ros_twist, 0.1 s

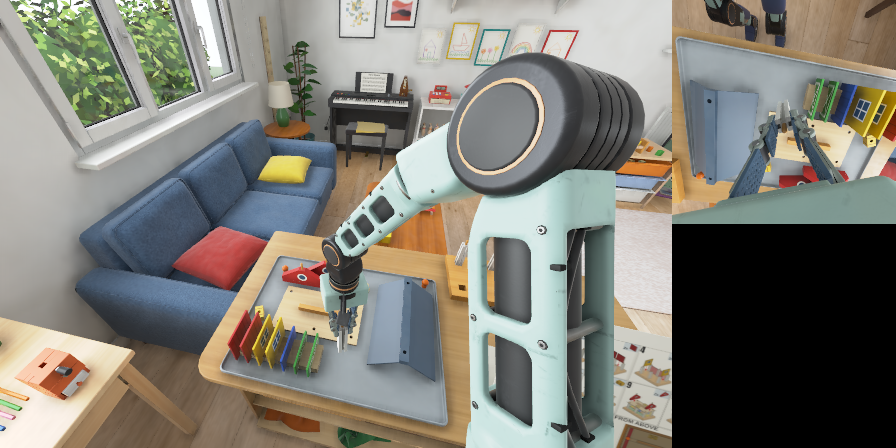R 361 218 175, -1 0 -100, -43 90 0, 23. Base. Camera 3 154 810, 76 17 -63, 22 -98 0

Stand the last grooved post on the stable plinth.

twist: {linear: {x: 0.131, y: -0.150, z: 0.096}, angular: {x: 0.00, y: -0.02, z: -0.20}}
gripper: {position: 0.014}
cmd_vel: {linear: {x: 0.000, y: 0.000}, angular: {z: 0.00}}
